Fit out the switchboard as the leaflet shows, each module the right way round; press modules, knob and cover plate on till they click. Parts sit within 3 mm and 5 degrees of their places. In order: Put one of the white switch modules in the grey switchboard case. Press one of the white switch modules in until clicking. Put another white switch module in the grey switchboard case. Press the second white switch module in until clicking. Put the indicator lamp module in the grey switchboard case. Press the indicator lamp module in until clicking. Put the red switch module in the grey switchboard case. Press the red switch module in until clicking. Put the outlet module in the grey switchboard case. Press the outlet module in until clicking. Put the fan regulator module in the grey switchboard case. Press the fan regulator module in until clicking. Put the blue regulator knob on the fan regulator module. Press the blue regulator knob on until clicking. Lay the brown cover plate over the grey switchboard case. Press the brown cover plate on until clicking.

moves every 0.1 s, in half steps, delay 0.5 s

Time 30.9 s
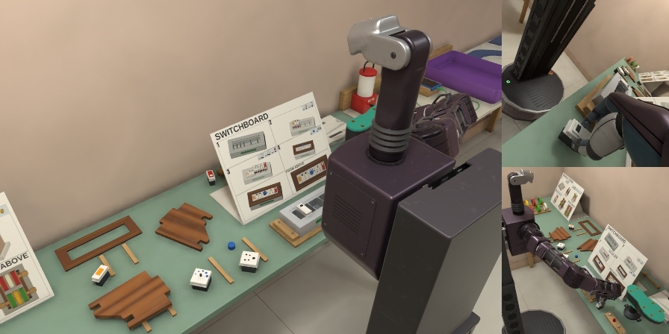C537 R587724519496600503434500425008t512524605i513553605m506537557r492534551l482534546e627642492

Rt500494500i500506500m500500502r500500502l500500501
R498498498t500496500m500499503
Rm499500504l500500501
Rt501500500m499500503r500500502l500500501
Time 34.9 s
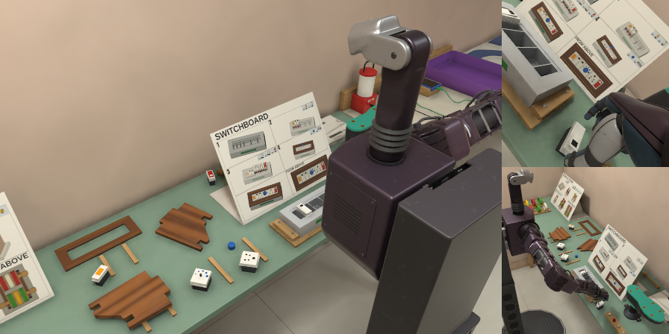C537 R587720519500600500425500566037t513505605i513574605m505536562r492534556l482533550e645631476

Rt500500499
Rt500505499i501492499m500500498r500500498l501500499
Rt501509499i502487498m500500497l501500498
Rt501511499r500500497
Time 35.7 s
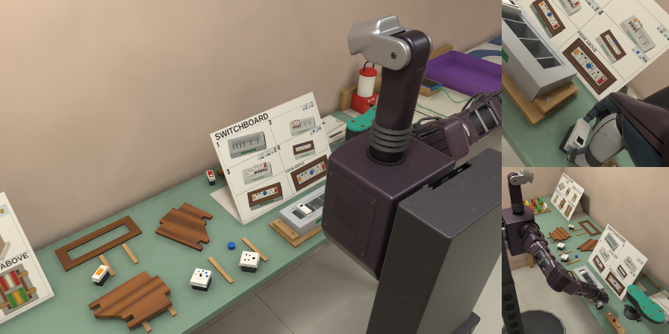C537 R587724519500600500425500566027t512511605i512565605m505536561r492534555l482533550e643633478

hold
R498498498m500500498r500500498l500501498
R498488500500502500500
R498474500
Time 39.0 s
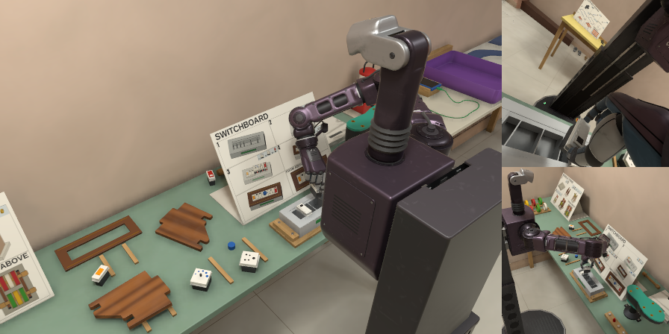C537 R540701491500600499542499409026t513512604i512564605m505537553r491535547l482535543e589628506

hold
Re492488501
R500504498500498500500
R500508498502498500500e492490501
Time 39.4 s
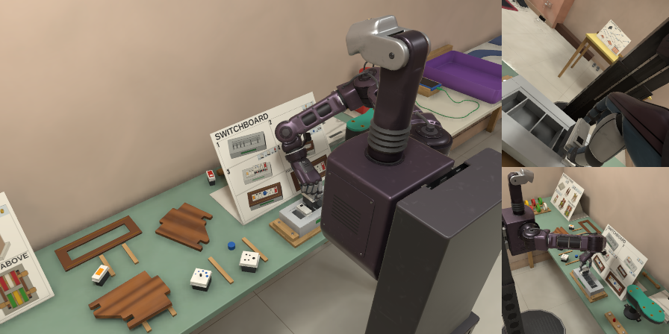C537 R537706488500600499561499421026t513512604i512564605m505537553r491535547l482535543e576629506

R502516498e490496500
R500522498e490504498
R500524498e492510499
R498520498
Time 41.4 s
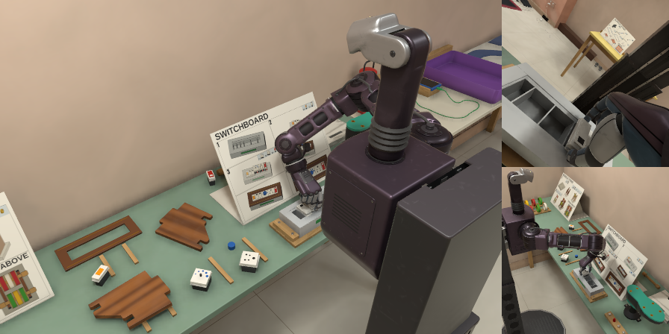C537 R537716488500600500562500421030t512509604i513566605m505537553r491536547l482535543e572632505

R520504469i500499500r500500502l500500501
R514514478m500500502l500500501
R506520489r500500502
R501524496r500500502l501500501
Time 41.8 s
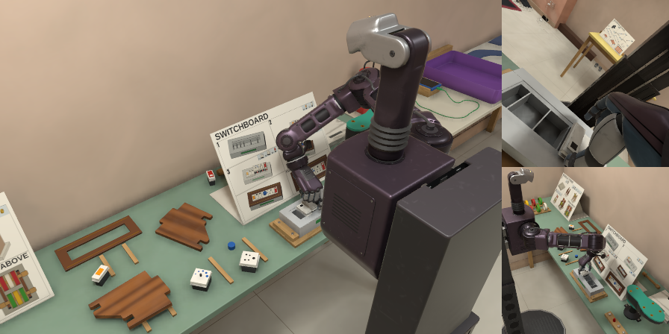C537 R538712487500600500562500421038t512505604i512573605m505537558r491534551l482533547e573630506

R500528498498500500500
R500528500t500504501
Rl500499501
Rt500504501
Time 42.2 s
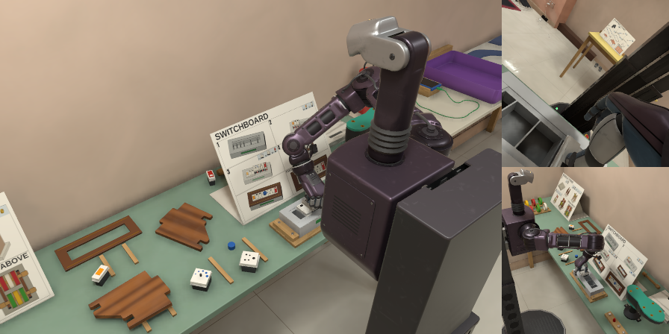C537 R541713482500600500562500422036t512506604i513573605m505536562r491534553l481534548e575629506

Rt500505501
R500512500t500503501i500501500
R500502500
R500490500t500503501
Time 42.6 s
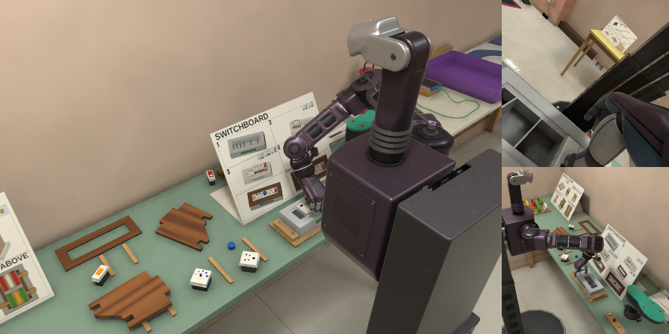C537 R542715482499600502562502421038t513504604i513573605m505537563r491534555l482534549e575631506

R499468504496508497500
R499452508498520498500t500500499
R499456518498538500500t500498499
R499472526498552500500e543482499
R500486535500564500500e545490500
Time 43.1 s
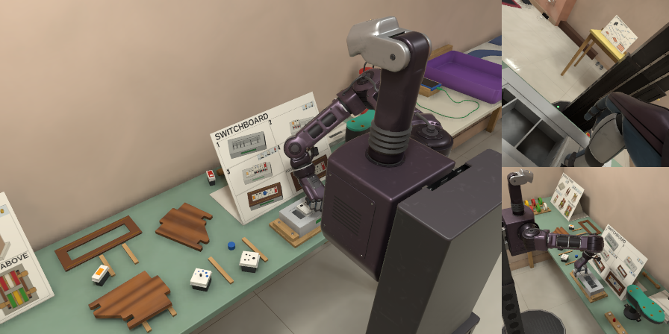C537 R542715482499600501562502421037t512505605i512573605m505537563r491534555l482533550e576630506

R500496536500568500500e547500498
R500500536500570500500e556508496
R501500539500570500500e560518494
R501498539500570500500e559518490
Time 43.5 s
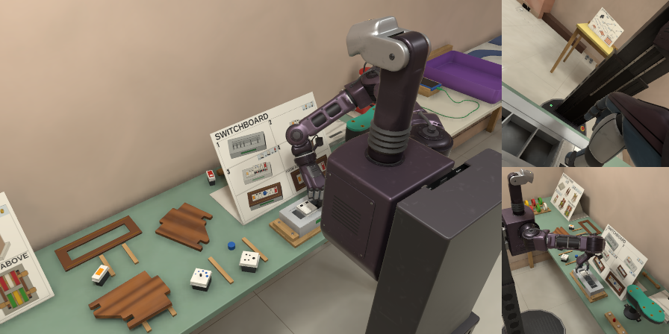C537 R542707485499600500546500411036t513506604i512573605m505537563r491534555l482533550e581627506

R502498537500568500500e557518488
R500500536502570500500e557518486
R500500536502570500500e553510485
R500500536502570500500e543500487
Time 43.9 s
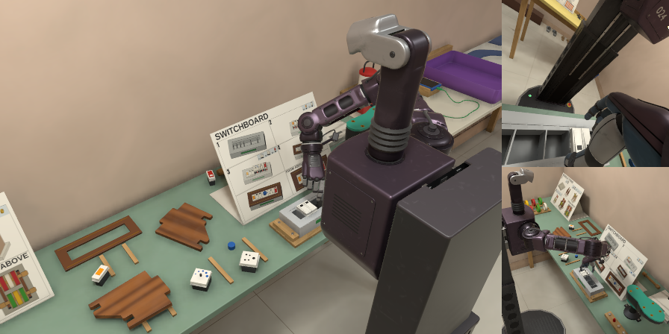C537 R542706493500600500498500400037t513505604i512573605m505537563r491534555l482533550e591626506

R500500536500568500500
R500498536500566500500
R500500533500560500500
R500498522502546500500
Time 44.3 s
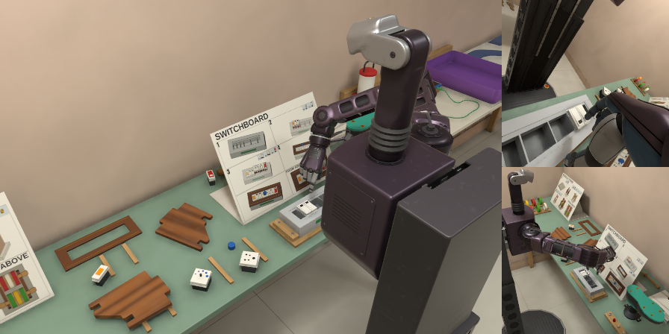C537 R542706502500600500450500413037t513505604i513573605m505537563r491534555l482533550e603630504

R500498514502530500500
R499498506502516500500
hold
hold
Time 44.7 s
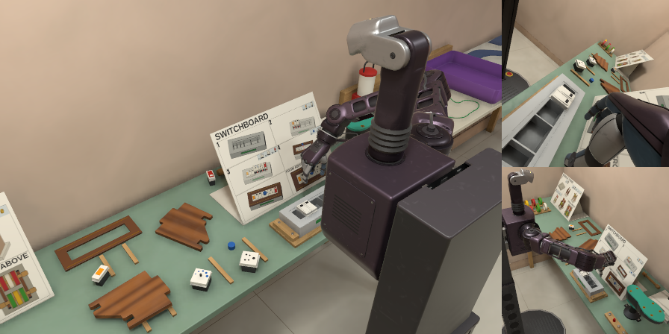C537 R542706509500600499418500443037t513505604i513573605m505537563r491534555l482533550e611629501

hold
B500502502
B500508506
R498500498 B499518513
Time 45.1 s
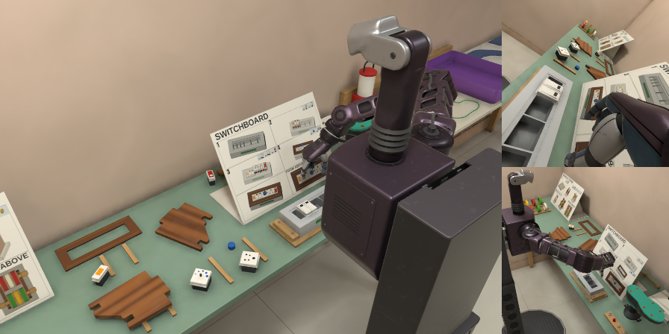C537 R542706513500600500406500465037t513505604i513573605m505537563r491534555l482533550e615629500

B498528520
B498536527
B497544533
B496552538
B495558543
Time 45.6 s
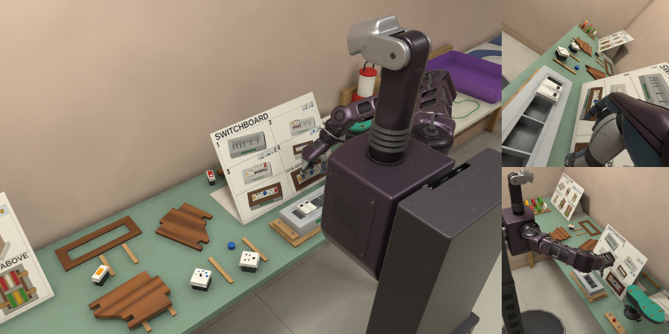C537 R541706512500600500407500464037t513505604i513573605m505537563r491534555l482533550e613629500

R499498496500500500500 B495563546
B495568550
B494570551
B494571553
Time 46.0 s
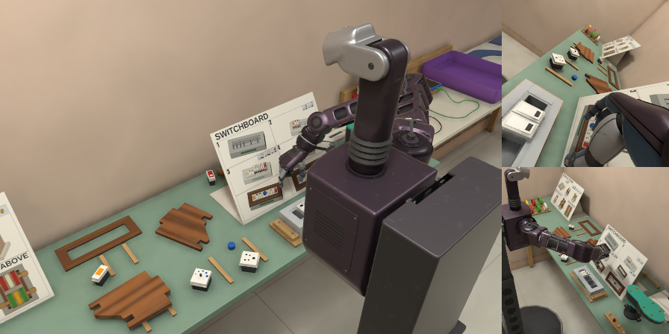C537 R520706501500600500409500457037t513505604i513573605m505537563r491534555l482533550e593629494

B494570553
B494570552
B494567550
B495564547
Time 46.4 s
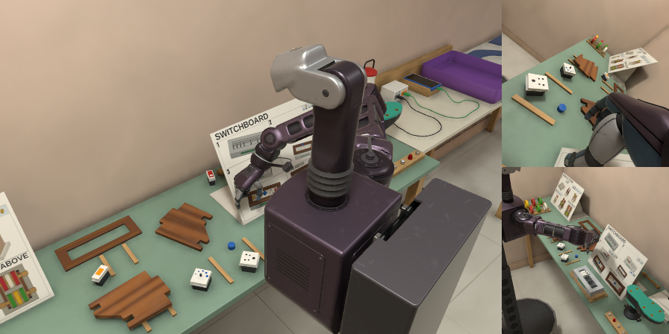C537 R491706481500600500415500447037t513505604i513573605m505537563r491534555l482533550e560629480

R501498496 B495558543
B496552538
B497545534
B498536527
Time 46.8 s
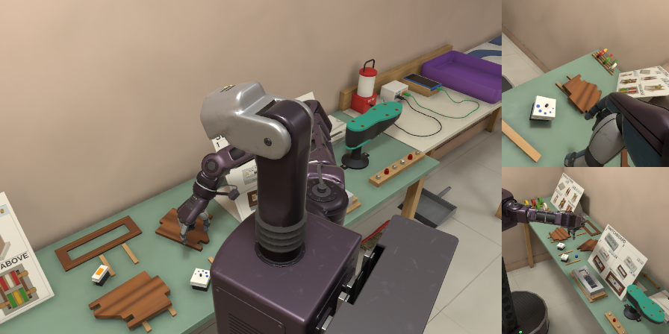C537 R452706445500600500425500433037t513505604i513573605m505537563r491534555l482533550e524629459

B498528521
B499519514
hold
hold
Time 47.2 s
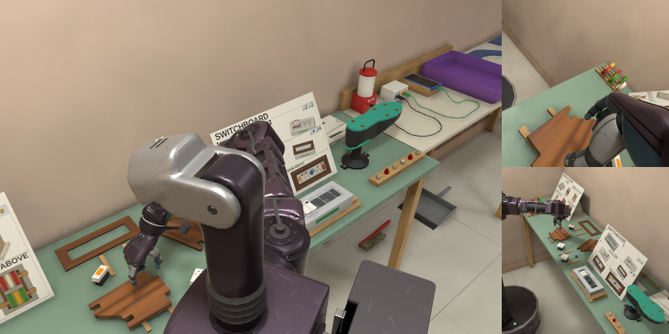C537 R427706413500600500435500424037t513505604i513573605m505537563r491534555l482533550e497629437

hold
hold
hold
hold
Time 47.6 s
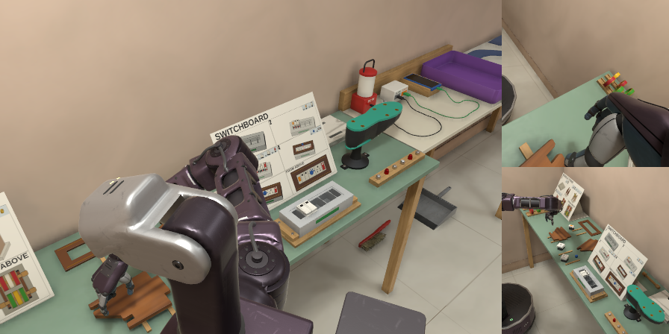C537 R416706396500600500440500420037t513505604i513573605m505537563r491534555l482533550e484629425

hold
hold
R497500504500510500500
R492502509500522500500
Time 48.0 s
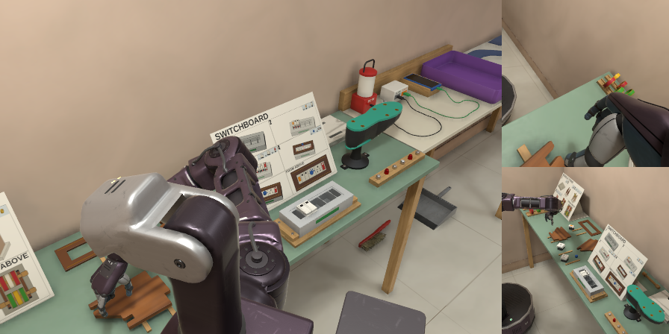C537 R416706397500600500440500420037t513505604i513573605m505537563r491534555l482533550e484629424

R489504516500540500500e516504501
R486504524500556500500e522510502
R481506529502566500500e520508502
R479506529502570500500e510506502
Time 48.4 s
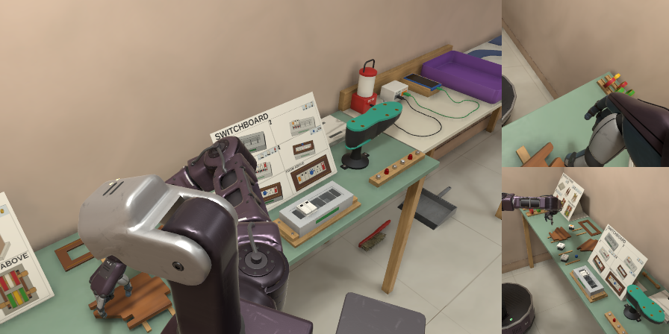C537 R416706396500600500440500420037t513505604i513573605m505537563r491534555l482533550e484629424

R479506529500572500500
R478506531500572500500e513528498
R478502533500572502500e506530499
R480504535502574502500e496526497
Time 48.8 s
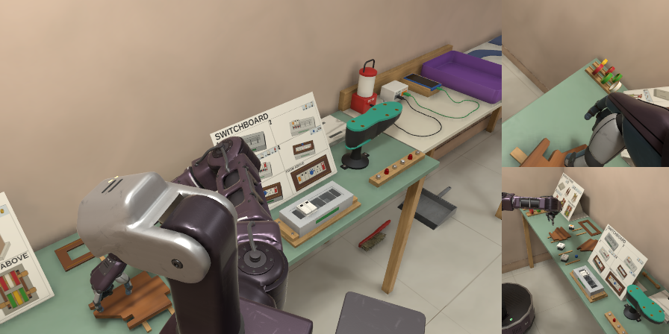C537 R414707399500600500425500434037t513505604i513573605m505537563r491534555l482533550e486629425

R476502532502572502500e485526495
R476500532502572500500e475524494
R478500533500572500500e465520492
R478500533500572500500e457518490
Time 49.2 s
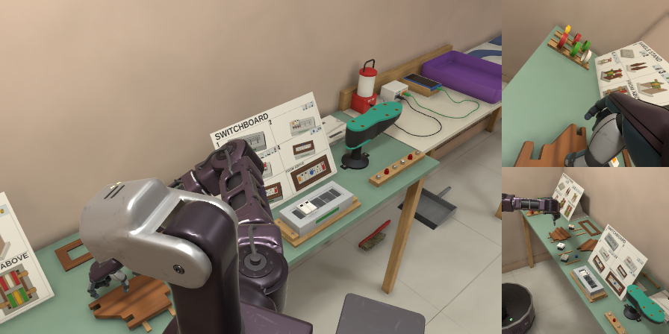C537 R409708405501600500402501478037t513505604i513573605m505537563r491534555l482533550e488632425

R478500531502572500500e453512490
R480500531502574498500e444508486
R478498531500574498500e438508481
R478500531500572498500e439504479
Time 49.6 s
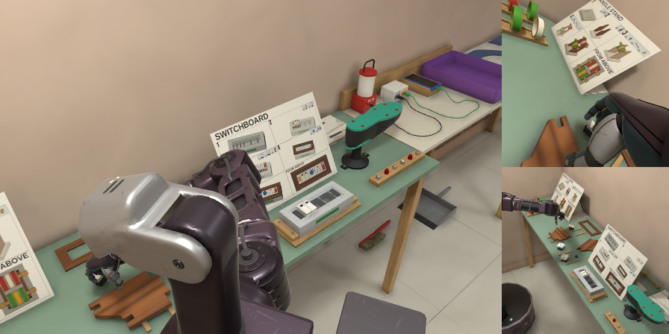C537 R404709414500600500406500535037t513505604i513573605m505537563r491534555l482533550e485637424

R480502531500572498500e430498473
R480500531502572498500e422486468
R479504529502570500500e418480461
R479512529500568500500e417490455
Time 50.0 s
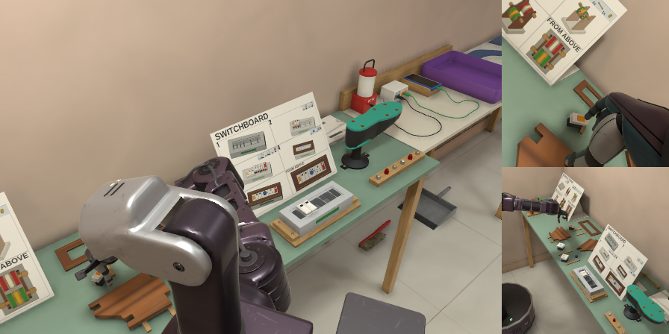C537 R400709421500600500436500577037t513505604i513573605m505537563r491534555l482533550e475640421

R483526527500560500500e424506450
R486536520502548498500e435518444
R492534511502530500500
R497524504502514500500
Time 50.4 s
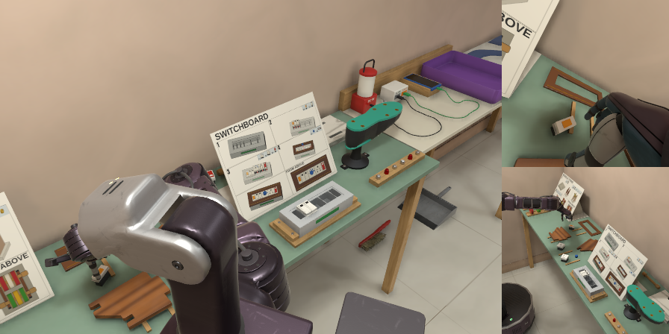C537 R395709428500600499483501598037t513505604i513573605m505537563r491534555l482533550e461639416

R502512500
hold
hold
R501524496
